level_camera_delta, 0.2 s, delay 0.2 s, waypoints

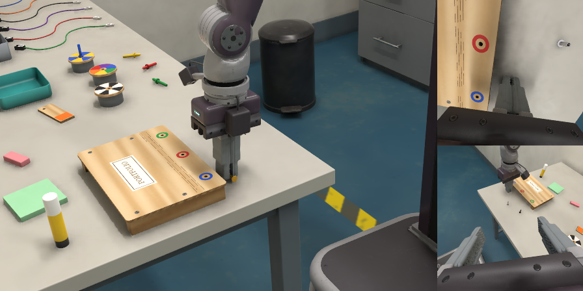R 10 327 1170, -14 58 -80, -97 -26 -1, 94. L -37 528 841, -8 100 -4, 87 8 49, 4. Camera 543, -5 50 86, 100 9 0

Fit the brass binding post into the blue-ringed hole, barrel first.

R500500500500500500500 L500500500500491500501
